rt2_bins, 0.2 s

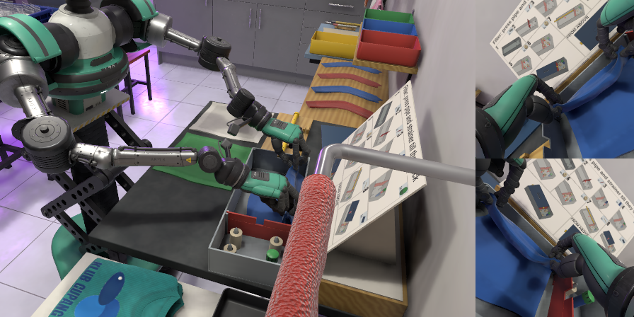R 745 -146 65, 40 8 -91, 84 35 40, 4, tips 15 46 122, 24 61 126, 6 68 124, -10 43 56, -22 42 51. L 717 30 82, 41 7 -91, -91 3 -41, 3, tips 15 -34 124, 25 -48 125, 6 -55 123, -10 -43 56, -22 -41 51. Base. Camera 909 -796 664, -33 75 -57, 90 43 4

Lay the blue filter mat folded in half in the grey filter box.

0 126 128 129 127 137 128 255 128 128 128 128 128 128 128 128 128 128 128 128 128 128 128 125 127 127 127 136 128 255 128 128 128 128 128 128 128 128 128 128 128 128 128 128 128 128 128 128
